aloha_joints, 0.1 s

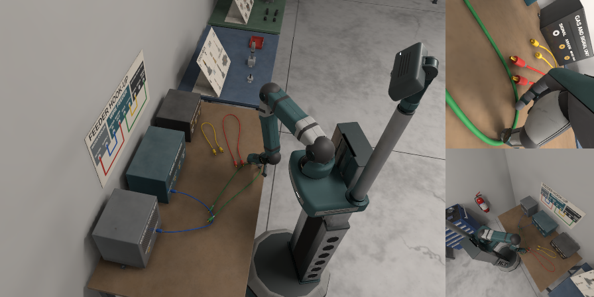R joints 66 75 127 -64 -31, 208 -336 867, -22 -26 -94, 75 -66 1, 22, tips 15 20 125, 15 71 126, 6 44 74. Torso joints 872. Base. Camera 632 884 2438, -13 -65 -75, -99 15 4
[1.144, 1.304, 2.221, -1.113, -0.537, 0.23, 0.015, 0.020, 0.125, 0.015, 0.071, 0.126, 0.006, 0.044, 0.074, 0.872, 0.000, 0.000, 0.000]

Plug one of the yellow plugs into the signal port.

[1.160, 1.305, 2.210, -1.099, -0.543, 0.27, 0.015, 0.019, 0.124, 0.015, 0.076, 0.126, 0.006, 0.044, 0.075, 0.872, 0.000, 0.000, 0.000]
